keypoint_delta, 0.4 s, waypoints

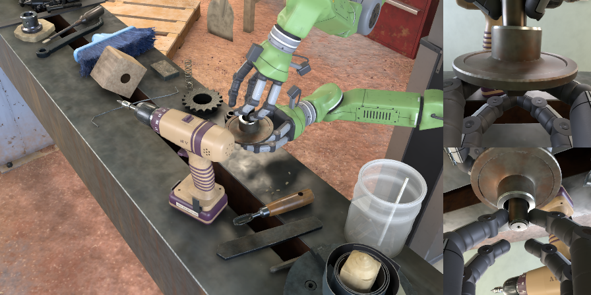R 44 568 771, -45 88 -14, 30 0 -95, 17, tips 19 -15 147, 18 19 147, -18 16 147, -18 -16 147. L 57 656 777, -82 -3 -58, -58 2 82, 12, tips 18 12 146, 18 -17 145, -18 -5 145, -18 5 145. Camera 1627, 0 66 75, 100 0 0

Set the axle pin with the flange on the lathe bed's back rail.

R501500501499499503501499495t500500500i500501500m500492500r500508500 L500498500508500491493500511t500479489i498531484m500530480r500470481
